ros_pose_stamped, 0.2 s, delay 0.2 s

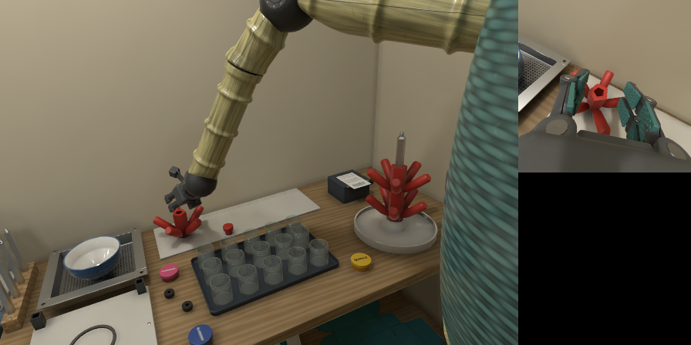R 979 13 160, 81 -9 -58, -10 -99 0, 60. Camera 72 430 673, 70 -58 -42, -67 -74 -9
pose: {position: {x: 0.9788, y: 0.0134, z: 0.1601}, orientation: {x: 0.887, y: -0.044, z: 0.460, w: 0.025}}
gripper: {position: 0.0598}

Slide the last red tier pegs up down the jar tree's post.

pose: {position: {x: 0.9890, y: 0.0162, z: 0.1453}, orientation: {x: 0.889, y: -0.014, z: 0.458, w: 0.006}}
